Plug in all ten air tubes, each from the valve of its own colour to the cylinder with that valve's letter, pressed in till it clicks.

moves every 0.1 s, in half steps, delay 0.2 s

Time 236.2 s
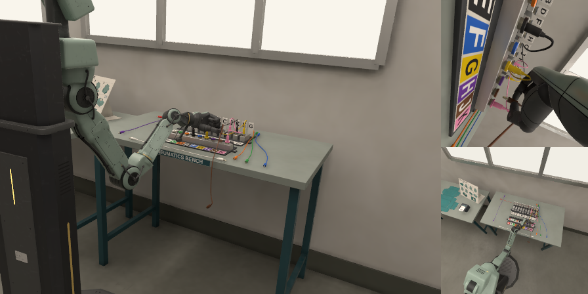C517 R510609662595524483519496598000t522542629i525566632m508554575r487552567e412642584

hold
hold
hold
hold
hold
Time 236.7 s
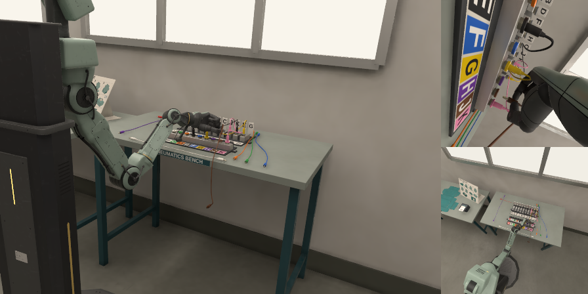C517 R510609662595524483519496598000t522542629i525566632m508554575r487552567e412642584

hold
hold
hold
hold
hold
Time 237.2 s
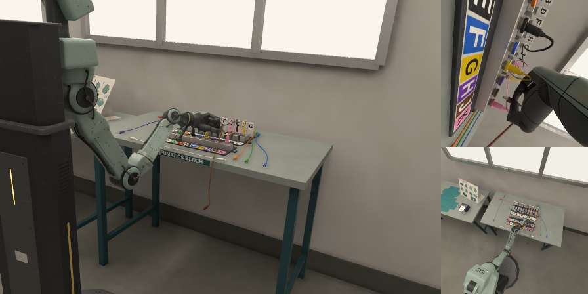C517 R510609662595524483519496598000t522542629i525566632m508554575r487552567e412642584

hold
hold
hold
hold
hold
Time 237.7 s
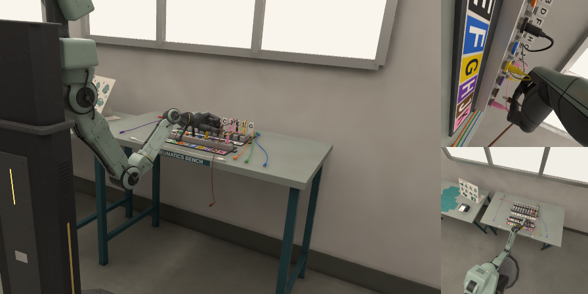C517 R510609662595524483519496598000t522542629i525566632m508554575r487552567e412642584

hold
R498504501499502498500
R498510504498502497500
R498514504497500495500
R497512502
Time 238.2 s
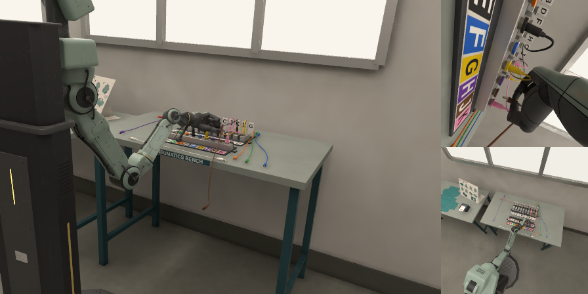C517 R510610662596523482520497598000t522542629i525566632m508554575r487552567e411642584

R498510501499500498500
R498508501
R500506500
R500506500
hold
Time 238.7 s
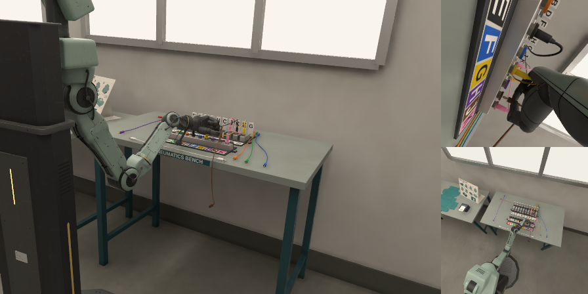C517 R509613663596521481519498598000t522542629i525566632m508554575r487552567e410643583

R500504500
hold
hold
hold
Rt502510495i502489494m500500501r500500501
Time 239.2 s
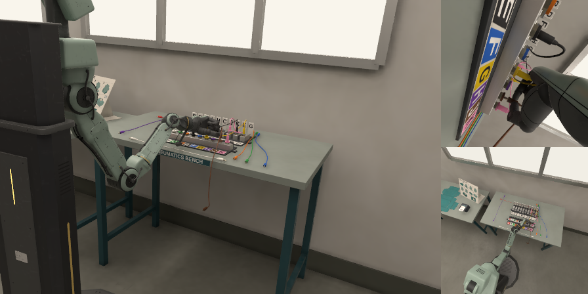C517 R509613663596521481519498598000t522542629i525566632m508554575r487552567e410643583

Rt502512494i502487492
Rt502516492i503484490
R500504500t504523487i505478484
R500508500t503519490i504481488r500500499
R500510500t502516492i503484490m500500499
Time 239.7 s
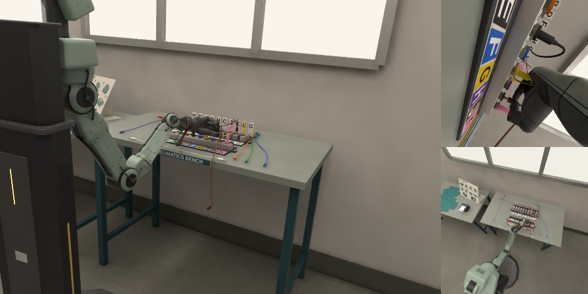C517 R509613663596521481519498598000t522542629i525566632m508554576r487552568e410643583

R500514500t503519490i504481488
R500516500t504521488i504479485
R500518500t504524486i504476483
R501514502t505526484i505474481m500500501r500500501
R501516502t506528482i506472478
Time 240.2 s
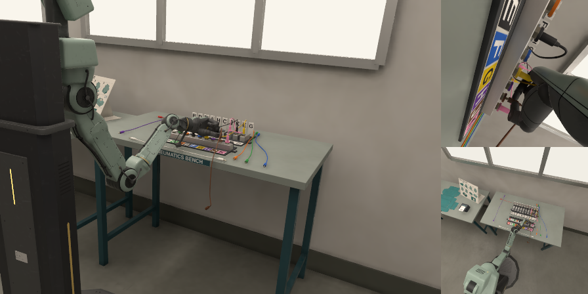C517 R509615663596521481520497598000t521543629i525566632m508554575r487552567e409644582

hold
hold
R501516502
hold
hold
